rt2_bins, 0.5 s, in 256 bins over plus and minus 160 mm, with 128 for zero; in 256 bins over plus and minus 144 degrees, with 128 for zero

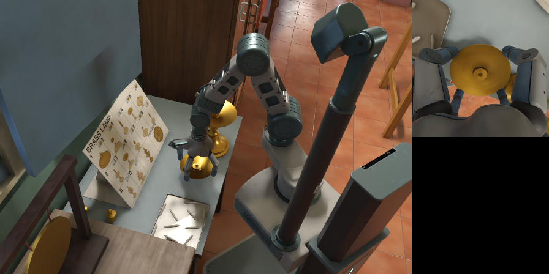R 395 172 71, 0 0 -100, 46 -89 0, 125, tips 0 -72 157, 71 0 158, 0 73 158, -73 0 158. Base. Camera -376 748 1217, 55 -43 -72, -56 -83 7

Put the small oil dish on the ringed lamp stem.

0 146 131 217 128 128 150 79 128 128 128 128 128 128 128 128 128 128 128 128 128 128 128
